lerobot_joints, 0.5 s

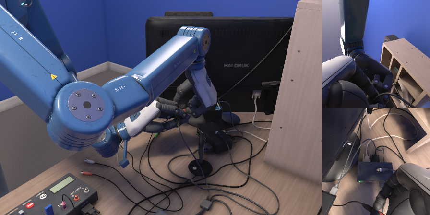R joints 44 28 -54 94 47 -93 68, 680 -90 142, -47 25 -85, 82 -23 -52, 0, tips 25 51 154, 27 74 155, 9 64 89, -14 61 79, -31 59 72. L joints 16 -1 -69 72 -101 -80 104, 669 -143 154, 95 18 -24, -24 0 -97, 0, tips 20 -59 175, 25 -71 176, 9 -64 89, -14 -61 80, -31 -59 72. Torso joints 506. Camera 480 -973 659, 12 87 -48, 99 -13 0
{"right_j1.pos": 43.9, "right_j2.pos": 27.9, "right_j3.pos": -54.0, "right_j4.pos": 94.1, "right_j5.pos": 47.4, "right_j6.pos": -93.4, "right_j7.pos": 68.3, "right_grip.pos": 0, "right_thumb_x.pos": 25.1, "right_thumb_y.pos": 51.1, "right_thumb_z.pos": 154.1, "right_index_x.pos": 26.8, "right_index_y.pos": 73.8, "right_index_z.pos": 155.1, "right_middle_x.pos": 9.4, "right_middle_y.pos": 63.5, "right_middle_z.pos": 88.7, "right_ring_x.pos": -14.0, "right_ring_y.pos": 61.3, "right_ring_z.pos": 79.3, "right_little_x.pos": -31.2, "right_little_y.pos": 59.4, "right_little_z.pos": 71.9, "left_j1.pos": 16.2, "left_j2.pos": -1.2, "left_j3.pos": -68.5, "left_j4.pos": 71.9, "left_j5.pos": -101.5, "left_j6.pos": -79.7, "left_j7.pos": 103.6, "left_grip.pos": 0, "left_thumb_x.pos": 20.4, "left_thumb_y.pos": -58.8, "left_thumb_z.pos": 174.7, "left_index_x.pos": 24.5, "left_index_y.pos": -71.3, "left_index_z.pos": 176.3, "left_middle_x.pos": 9.1, "left_middle_y.pos": -64.0, "left_middle_z.pos": 88.5, "left_ring_x.pos": -14.4, "left_ring_y.pos": -60.7, "left_ring_z.pos": 79.6, "left_little_x.pos": -31.2, "left_little_y.pos": -59.3, "left_little_z.pos": 72.3, "t1.pos": 506.1}

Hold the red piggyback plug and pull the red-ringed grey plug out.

{"right_j1.pos": 44.0, "right_j2.pos": 27.9, "right_j3.pos": -54.0, "right_j4.pos": 94.0, "right_j5.pos": 47.4, "right_j6.pos": -93.4, "right_j7.pos": 68.2, "right_grip.pos": 0, "right_thumb_x.pos": 24.0, "right_thumb_y.pos": 56.1, "right_thumb_z.pos": 153.1, "right_index_x.pos": 28.7, "right_index_y.pos": 64.3, "right_index_z.pos": 148.2, "right_middle_x.pos": 9.3, "right_middle_y.pos": 64.5, "right_middle_z.pos": 87.2, "right_ring_x.pos": -15.0, "right_ring_y.pos": 62.3, "right_ring_z.pos": 77.8, "right_little_x.pos": -31.2, "right_little_y.pos": 60.4, "right_little_z.pos": 70.9, "left_j1.pos": 16.7, "left_j2.pos": -1.4, "left_j3.pos": -69.2, "left_j4.pos": 71.6, "left_j5.pos": -100.8, "left_j6.pos": -80.2, "left_j7.pos": 103.3, "left_grip.pos": 0, "left_thumb_x.pos": 25.6, "left_thumb_y.pos": -88.4, "left_thumb_z.pos": 161.6, "left_index_x.pos": 29.7, "left_index_y.pos": -43.6, "left_index_z.pos": 162.0, "left_middle_x.pos": 9.2, "left_middle_y.pos": -62.0, "left_middle_z.pos": 97.1, "left_ring_x.pos": -14.2, "left_ring_y.pos": -57.9, "left_ring_z.pos": 86.5, "left_little_x.pos": -29.7, "left_little_y.pos": -56.5, "left_little_z.pos": 78.4, "t1.pos": 506.4}
